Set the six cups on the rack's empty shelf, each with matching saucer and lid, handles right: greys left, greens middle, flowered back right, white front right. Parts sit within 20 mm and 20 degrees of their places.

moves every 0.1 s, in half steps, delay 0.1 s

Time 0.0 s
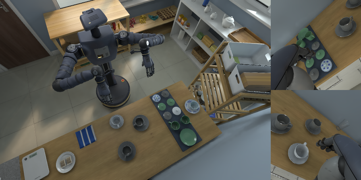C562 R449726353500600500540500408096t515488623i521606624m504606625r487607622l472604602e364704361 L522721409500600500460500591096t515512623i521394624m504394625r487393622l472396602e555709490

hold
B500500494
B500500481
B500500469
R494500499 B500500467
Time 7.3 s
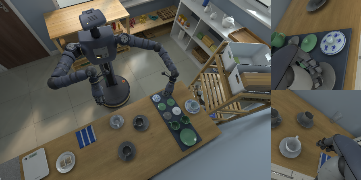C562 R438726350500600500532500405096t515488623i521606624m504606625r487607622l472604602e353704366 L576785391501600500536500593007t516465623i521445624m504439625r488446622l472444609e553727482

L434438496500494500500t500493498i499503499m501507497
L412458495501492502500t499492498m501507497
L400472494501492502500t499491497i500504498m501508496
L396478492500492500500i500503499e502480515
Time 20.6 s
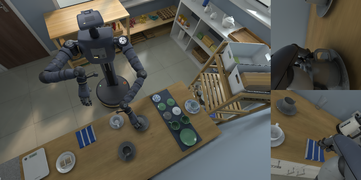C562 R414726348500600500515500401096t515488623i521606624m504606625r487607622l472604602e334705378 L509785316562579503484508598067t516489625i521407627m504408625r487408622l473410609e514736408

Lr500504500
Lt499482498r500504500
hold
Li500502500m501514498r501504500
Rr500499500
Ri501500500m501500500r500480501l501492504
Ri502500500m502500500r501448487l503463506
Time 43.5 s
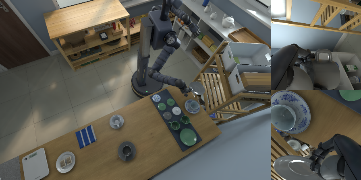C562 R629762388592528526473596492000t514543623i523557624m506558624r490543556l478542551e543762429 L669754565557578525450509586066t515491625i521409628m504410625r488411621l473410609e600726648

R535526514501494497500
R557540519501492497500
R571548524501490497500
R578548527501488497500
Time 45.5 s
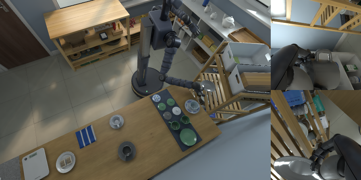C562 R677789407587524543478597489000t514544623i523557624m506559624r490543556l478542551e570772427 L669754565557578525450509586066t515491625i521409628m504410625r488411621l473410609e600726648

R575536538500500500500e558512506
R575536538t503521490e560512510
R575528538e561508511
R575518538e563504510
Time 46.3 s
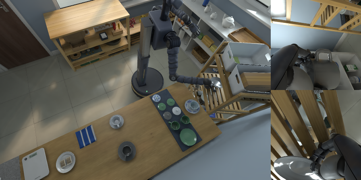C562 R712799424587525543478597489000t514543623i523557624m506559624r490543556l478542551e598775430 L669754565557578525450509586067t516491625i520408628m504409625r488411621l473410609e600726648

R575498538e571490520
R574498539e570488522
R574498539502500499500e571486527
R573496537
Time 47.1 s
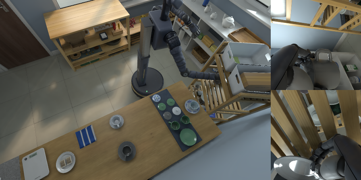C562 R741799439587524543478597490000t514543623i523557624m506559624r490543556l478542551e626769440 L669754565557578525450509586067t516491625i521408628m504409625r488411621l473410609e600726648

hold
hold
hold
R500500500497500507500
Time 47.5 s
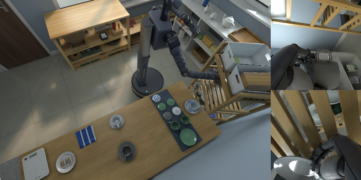C562 R741799439587524543478597490000t514543623i523557624m506559624r490543556l478542551e627768440 L669754565557578525450509586066t516491625i521408628m504409625r488411621l473410609e600726648

R501502502492500514500
R503504501488500522500
R502506499485500528500
R502506499484500531500
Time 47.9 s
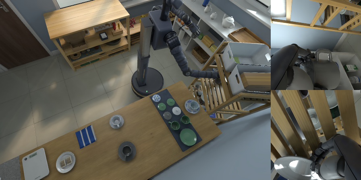C562 R741801439583539541465592483000t514544623i523557624m506559624r490543556l478542551e631765440 L669754565557578525450509586066t516491625i521408628m504409625r488411621l473410609e600726648

R501506502486500530500
R503504501488500526500
R502504499490500518500e532468506
R500502500494500509500
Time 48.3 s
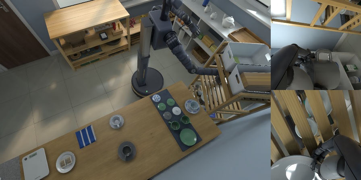C562 R742803439571560535446580473000t514545623i523558625m506559625r490543556l478542551e642755442 L669754566557578525450509586066t516491625i521408628m504409625r488411621l473410609e600726648

R497498499499500503500
R498498501
R500500500500500500500
hold
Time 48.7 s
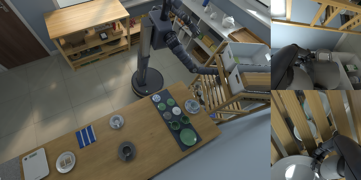C562 R741803439571562535445579473000t514545623i523558625m506559625r490543556l478542551e643755442 L669754565557578525450509586066t516491625i521408628m504409625r488411621l473410609e600726648

hold
Rt503519491i499491496 Le497532492
Le492564484
Le491574475
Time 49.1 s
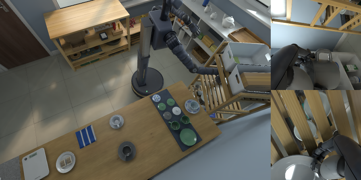C562 R741804439571562535445579473000t514545623i523558625m506559625r490543556l478542551e643755442 L669754565557579525450509586066t515491625i521408628m504409625r488411621l473410609e599733646

Le491572470
Le491572466
Le489572460
Le490570454
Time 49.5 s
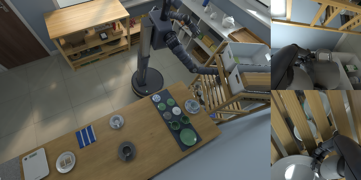C562 R741804439571562535445579473000t514545623i523558624m506559625r490543556l478542551e643755442 L669754566557579525450509586067t515491625i521408628m504409625r488411621l473410609e597745641

Le489568448
Le489566441
Lt496481498i499500500m501514499e492552449
hold
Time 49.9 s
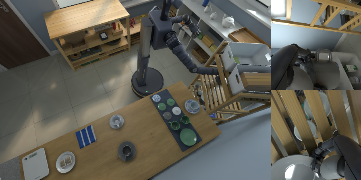C562 R741804439571562535445579473000t514545623i523558624m506559625r490543556l478542551e643755442 L669754565557579525450509586067t515491625i521408628m504409626r488411621l473410609e595761630

hold
Rt503518492i499491497 L498498504i500504500m501513498r501503500
Rt501509497i499496499m500497499 L496498524500494500500
R497496499t500499500i499500500m500501500 L496498547500488500500
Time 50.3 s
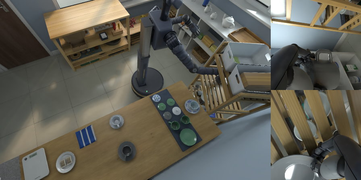C562 R741804439571562535445579473000t515545623i524558625m506559625r490543556l478542551e643755442 L669754568556578526448509585066t514491625i520410627m505410625r488411621l473410609e593764628

Rt500498500i500501500m500502500 L493498575502480499500t498480498i500501501
Rt500497500i500503500m500503500 L491498595502476499500
Rt500497500i500504500m500504500 L489500603500474500500
Rt500488501i500508500m500507500r500499502l500499502 L490498605500474500500e447494540
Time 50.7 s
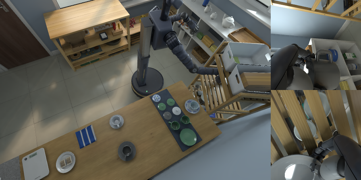C562 R741803439571562535445579473004t514542623i524561625m506562625r490543556l478542551e642755442 L667754584552578535436508577067t514491625i521408628m505410625r488411621l473410609e587763634

Rt500488501i500509500m500506500r500499503l501498503 L492498604500474500500
Rt500489501i500508500r500500505l501497504 L491500602500474500500
R493500497i500503500m500502500r500500505l501499505 L491500602500474500500t499480498
R487498494t501497500i500498500r500499503 L486498603500474500500
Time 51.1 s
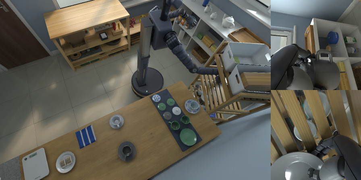C562 R741803439571562535445579473025t514530624i523571625m506569625r490542560l479539555e642755442 L665754608544578544422509563067t514491625i521408628m505410625r488411621l473410609e575760643

R479498489501500497500i500495500r500500502l500500503 L474498598502474499500
R473500486505500492500m501501500r500500502 L462498594502474499500
R470500486510500482500t500499500r500500502l500500502 L453498591500474500500t500480498i500503500m500513499
R470498486515500474500m501503501r500500502 L449498588500472500500e429480523
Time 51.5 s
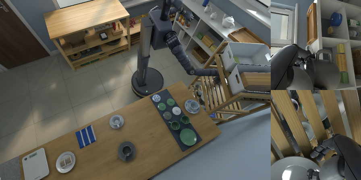C562 R737803436573557536449582474024t515528624i523567625m506567624r490541563l478539559e637758438 L658754631535578551412509546067t514491625i521408628m505410625r488411621l473410609e562756650

R467498485514500470500m500504501 L446498588500472500500e429478518
R462498484514500470500r500499501 L447498589501474502500e428472516
R442498482510500478500m500504501r500499501 L447498589503474501500e432472512
R419500480506500487500 L449500585502474499500e438478506
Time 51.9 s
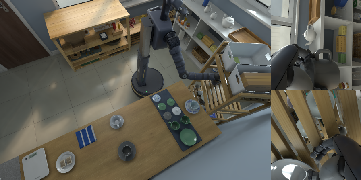C562 R727801433584535541468593484025t515527624i523567625m507568625r490541565l478539560e616768430 L644754654522578558403509524066t515491625i521409628m505409625r488411621l473410609e542749655

R402500478m500504501 L458498569500480500500e453486501
R396496477m500504501 L470496549501486502500e470492497
R397482479m499501500e402508483 L485498526501492502500e487496498
R403464480m500498499e409502486 Le497498499
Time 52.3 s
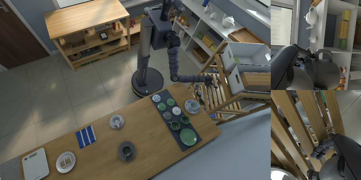C562 R705798428585533541471594485027t515527624i523567625m506572626r490540566l478539560e594772425 L637754665515579560401509513066t515491625i521409628m505409625r488411621l473410609e534747655

R409450479500504500500m500495499e417496488
R415440477502508499500e426494491
R422430477502514499500m500497500e439494496
R429424476500520500500e450494498
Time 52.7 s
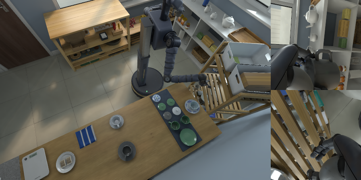C562 R688788424587533538470595487025t515527624i523567625m506567625r490540566l478539560e581771423 L637754665515578560401509513066t515491625i521409628m505409625r488411621l473410609e534747655

R425432471500522500500
R421444467500524500500
R413458462502524499500
R407466461502522499500
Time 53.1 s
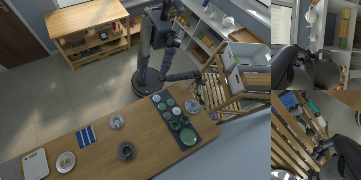C562 R672773417592533522468594492024t515527624i523567625m506566625r490540566l478539560e568769424 L637754665515578560401509513066t515491625i521409628m505409625r488411621l473410609e534747655

R409460463500522500500
R415454466500522500500e453498522
R433460471500520500500 Lt500480498r500503501
R454470479500514500500
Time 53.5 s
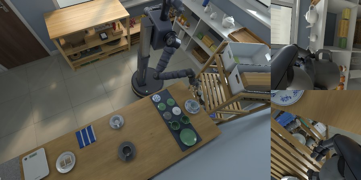C562 R651764407594533505467595498024t515527624i523567625m506566625r490540566l478539560e554769430 L637754665515578560401509513066t516491625i521409628m505409625r488411622l473410609e534747655

R477484489
R492496495500502500500
Lr500502500
hold
hold
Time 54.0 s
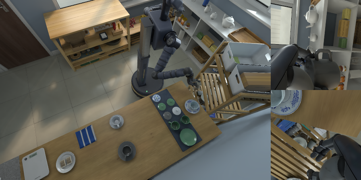C562 R648762406594533502467594499024t515527624i523567625m506566625r490540566l478539560e552768430 L637754665515578560401509513066t517491625i521409628m505409625r488411622l473410609e534747655

B499500496
B497500489
B494500481
B492500474
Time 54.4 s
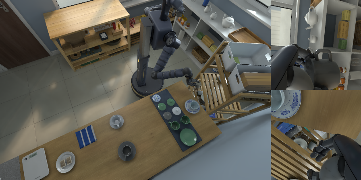C562 R644762404594533500467594499024t515527624i523567625m506566625r490540566l478539560e550768430 L639755663516579560402509515066t517491625i521409628m505409626r488411622l473410609e536747655

L498496497t497480498 B490500467
B488500461
R499500498 B487501454
L499498498 B485501448
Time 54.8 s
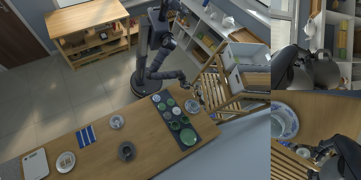C562 R626762393594533490467594503024t515527624i523567625m506566625r490540566l478539560e537768429 L649754651522578558404509526066t516490625i521409628m505409626r488411622l473410609e544747655

R496500498 L501498497 B483501443
B481501438
B480501433
B478501429
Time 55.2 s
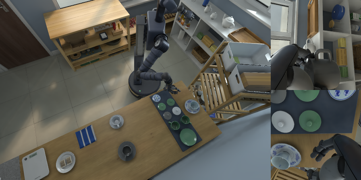C562 R593762380591533473468594509024t515527624i523567625m506566625r490540566l478539560e513768432 L663754629533578553410509543066t516490625i521409628m505409626r488411622l473410609e560747652

R500498500500502500500 B477502426
L499498498 B477502422
R497500499 B477502421
B476502421
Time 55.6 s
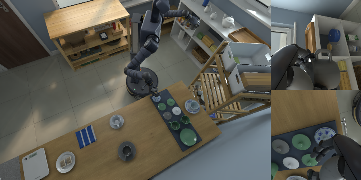C562 R547761372581533452471594516024t515527624i523567625m506566625r490540566l478539560e482768441 L674754598544578544423508563066t516490625i521409628m505409626r488411622l473410609e579747645

B475502420
B475502419
B476502419
L500498500 B476502421
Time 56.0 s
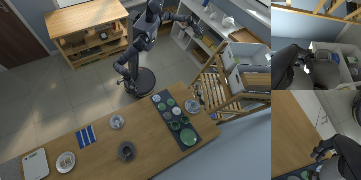C562 R498762376567533433476594523024t515527624i523567625m506566625r490540566l478539560e453768459 L678754563554578531441508580066t516490625i521409628m505409626r488411622l473410609e597747632

B477502423
B478502426
B479502429
B479502433
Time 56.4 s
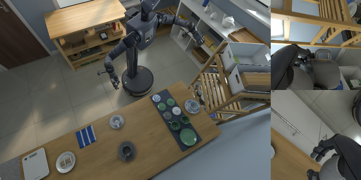C562 R454762391549533419483594528024t515527624i523567625m506566625r490540566l478539560e429768483 L673754530559578518462508592066t516490625i521409628m505409626r488411622l473410609e612747616

B481502437
L499498503 B483502443
R502500499 B484501449
B486501454
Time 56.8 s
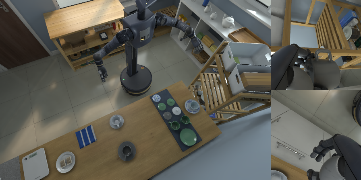C562 R422762410533533411488594531024t515527624i523567625m506566625r490540566l478539560e415768506 L663754505562578506480509598066t516490625i521409628m505409626r488411622l473410609e620747600

B488501459
R502500499 B490501465
L500500500 B492501473
L501500502 B494501480
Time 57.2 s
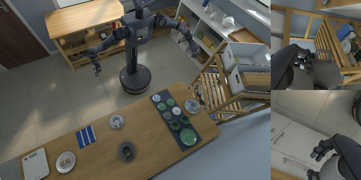C562 R404762425522533408492594532024t515527624i523567625m506566625r490540566l478539560e408768522 L655754491562578499492509599066t516490625i521409628m505409626r488411622l473410609e623747590

B496501487
R502498499500498500500 L501498502t496481497i499502500r501502500 B499501494
B505501495
B515501490
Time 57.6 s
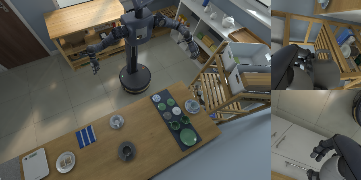C562 R401761429520533408493595532024t515527624i523567625m506566625r490540566l478539560e406768527 L653754487562578496495509599066t515490625i520409627m505409626r488410622l473410609e624747586

B526500482
Lt499481498r501502500 B536500472
R501504494 L501502490 B545499466
L499500494 B553498462
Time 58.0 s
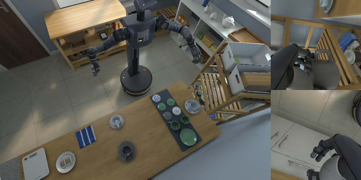C562 R401761422516533407494595532024t515527624i523567625m506566625r490540566l478539560e410768521 L656754470562578494499509600066t514491624i520409627m505409626r488410622l473410609e630747573

B559498459
B562497459
R499500498 B564497457
B565497458
